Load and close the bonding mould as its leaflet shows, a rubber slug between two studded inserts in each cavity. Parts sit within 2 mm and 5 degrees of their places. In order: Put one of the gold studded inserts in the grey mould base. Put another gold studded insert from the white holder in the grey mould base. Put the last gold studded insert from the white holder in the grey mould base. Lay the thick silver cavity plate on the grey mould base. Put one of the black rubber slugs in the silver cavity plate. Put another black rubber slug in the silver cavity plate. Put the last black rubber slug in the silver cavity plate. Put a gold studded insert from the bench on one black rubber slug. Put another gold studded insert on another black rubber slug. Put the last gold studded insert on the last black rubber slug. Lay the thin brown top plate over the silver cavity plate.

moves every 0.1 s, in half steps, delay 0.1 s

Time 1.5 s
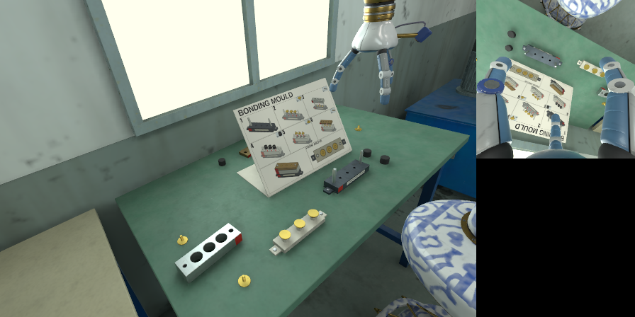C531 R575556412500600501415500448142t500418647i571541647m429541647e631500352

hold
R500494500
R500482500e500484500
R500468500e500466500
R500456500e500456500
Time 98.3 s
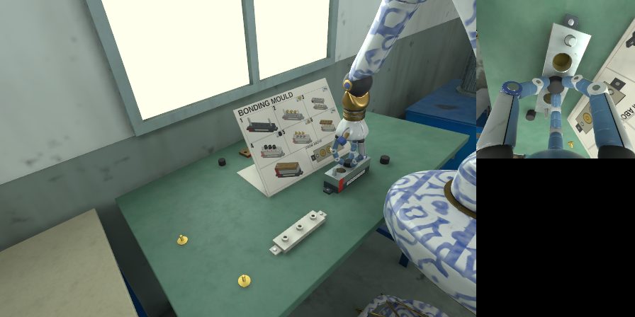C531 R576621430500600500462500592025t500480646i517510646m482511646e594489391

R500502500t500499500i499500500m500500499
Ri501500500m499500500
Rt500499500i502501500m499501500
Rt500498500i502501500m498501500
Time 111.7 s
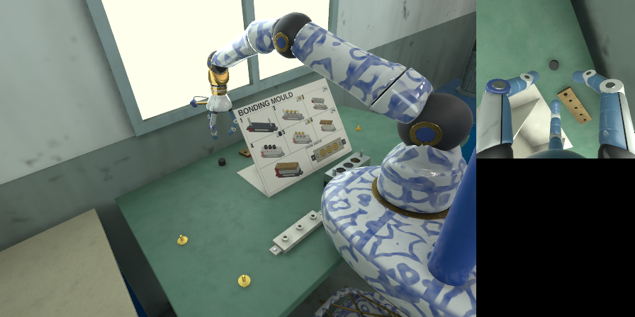C531 R469607474485599497536508593062t500461647i534519646m466519646e530524416

R490566503501502504500
R496546501501500504500
R500530500
R500516500
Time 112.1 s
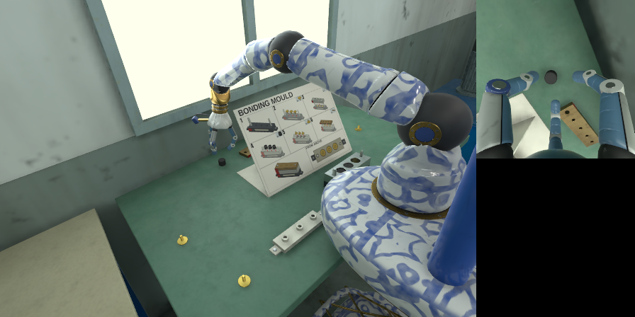C531 R467622475482598497537510592062t500461647i534519646m466519646e528532419

hold
R500500500
hold
hold
R503504490
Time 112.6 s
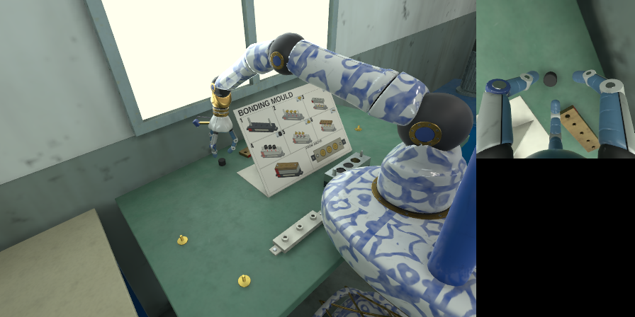C531 R467624475481598497537510592062t500461647i534519646m466519646e528533420

R504508482
R502520486
R501530492
R502532496
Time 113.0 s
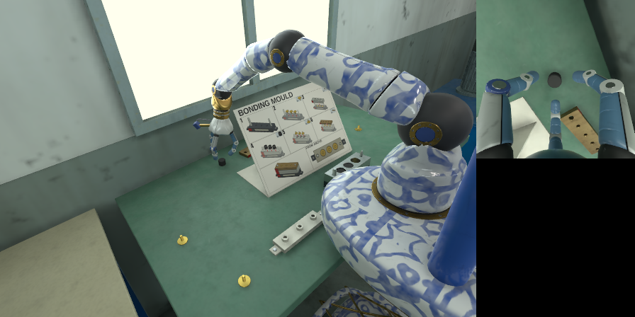C531 R467627473481598497537510592062t500461647i534519646m466519646e528531419

R500528497
R500520500
R500512500
R502506499
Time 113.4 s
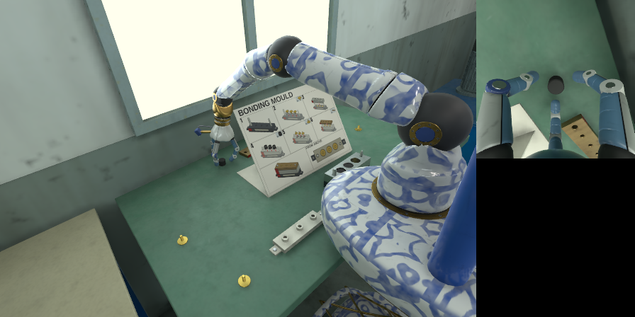C531 R467633472481598497537510592062t500461647i534519646m466519646e527534419

hold
R500500500
hold
Rt500503500i498499500m502499500
Rt500509500i493496500m507496500
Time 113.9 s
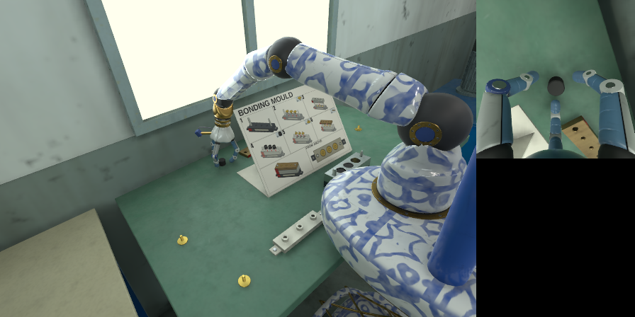C531 R467634472481598497537510592062t500461647i534519646m466519646e527535419

Rt500512500i490494500m510494500
Rt500513500i490494500m510494500
Rt500513500i490494500m510494500
Rt500508500i490494500m510494500
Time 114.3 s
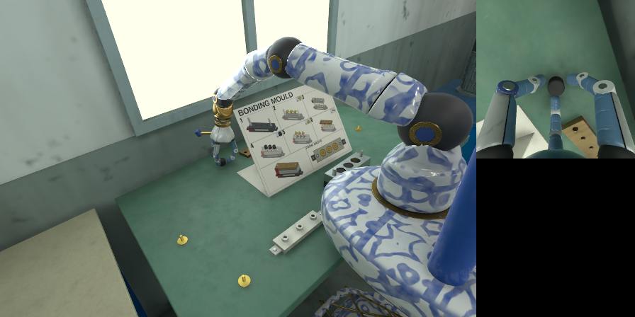C531 R467634472481598497537510592037t500476647i524514646m476513647e527535419

Rt500506500i492495500m506497500
Rt500501500i499499500m501500500
Rt500505498i497499498m505498498
Rt500507497i493497496m508495496
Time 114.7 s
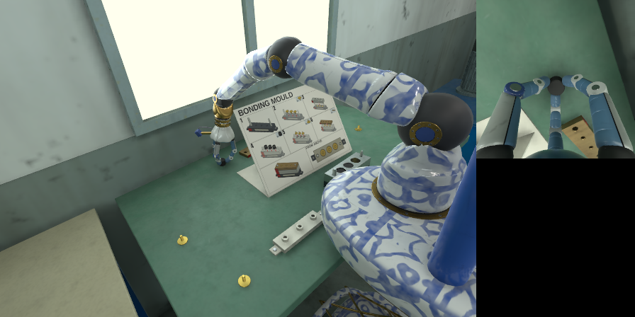C531 R467633472481598497537510592026t500481648i519510647m480511647e527535419

Rt500506497i494497497m507496497
Rt500505498
hold
Rt500504498
hold
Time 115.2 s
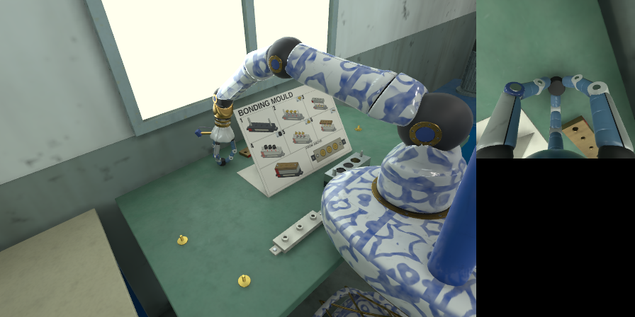C531 R467634472481598497537510592025t500482647i518511646m481511647e527535419

R501496502
R504480502
R508460501500502500500
R525432503
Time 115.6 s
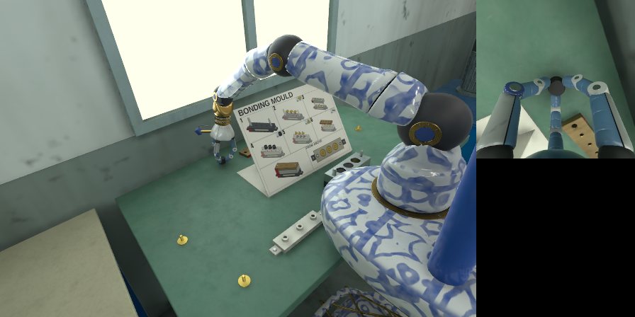C531 R468631472481598497537510592025t500482646i518511646m481511647e527533419

R541406506499504498500
R552390508499508496500
R555386508498508494500t500505498i494496497m507495496
R557384508496508495500t500506498i493496497m508494496
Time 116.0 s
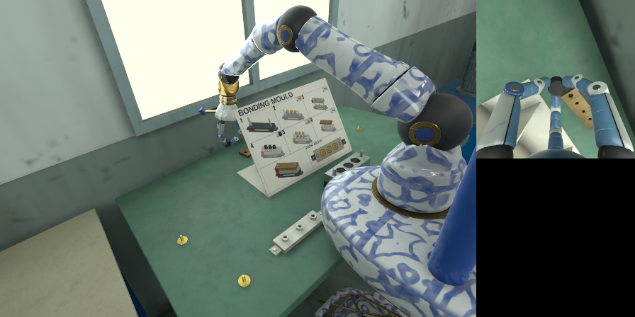C531 R477611474482598498541509591025t500482646i518510646m481511647e533519416

R560384509496510495500i492496497
R560384509498512494500
R562384507498512494500
R567390504498512494500t500507497i493496497
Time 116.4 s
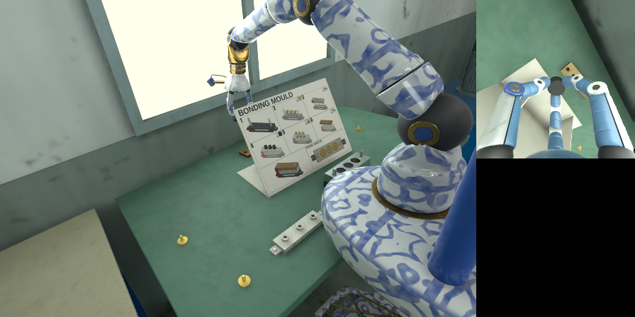C531 R489586475485599498548509587024t500482647i518510646m481510646e542506411

R576396499498512494500
R584404490498512494500
R592420481498512494500
R596450467498512494500
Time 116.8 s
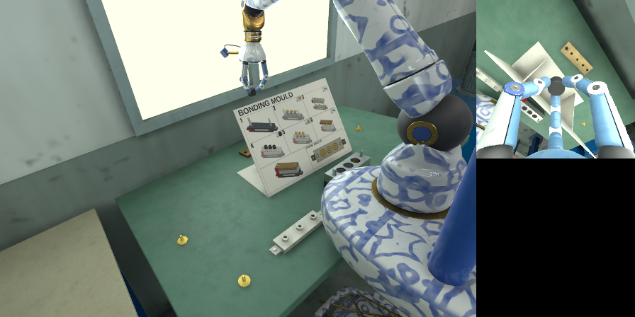C531 R506565474488599499556508582024t500482647i518510646m481510646e551495405

R598480456498512494500
R602510448498512494500
R603532444498512494500
R605548443499514493500
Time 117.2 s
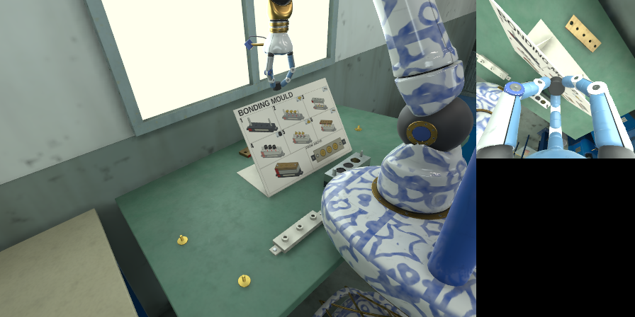C531 R528563465491600499563506577024t500482647i518510646m481510646e563485394

R601558444499512493500
R598566446498512494500
R594570451498512494500
R592576453498512494500
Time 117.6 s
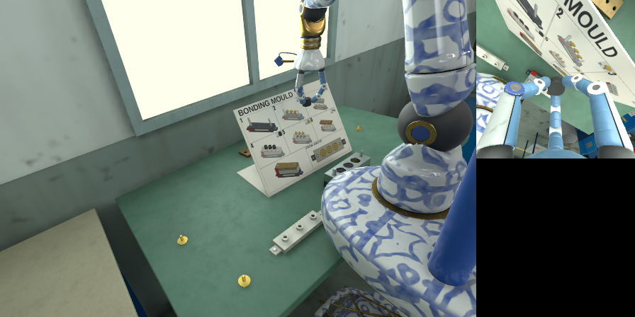C531 R549576453494600500571504571024t500482647i518510646m481510646e574479383

R590580452501512494500
R588582453501510494500
R582582456499508496500
R574582462499508496500
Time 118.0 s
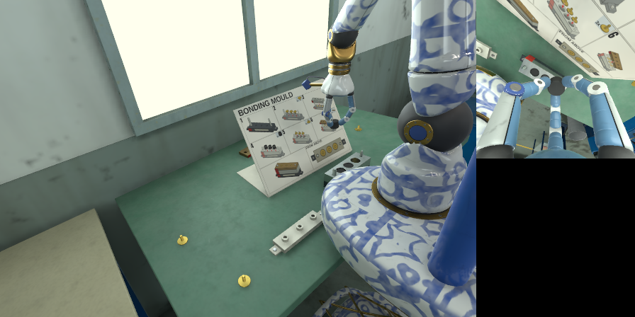C531 R569593443497600500576502565024t500482647i518510646m481510646e578478381

R564582468499508496500
R545572477500506497500
R529562485
R514546492
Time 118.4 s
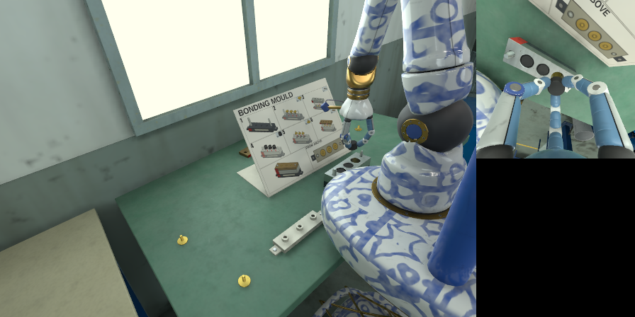C531 R581610437499600499579501561024t500482647i518510646m481510646e577480389

R505530496502500499500
R502516499
R500506500t500505498i494497497m507495497
Rt500504498i495497498m506496497
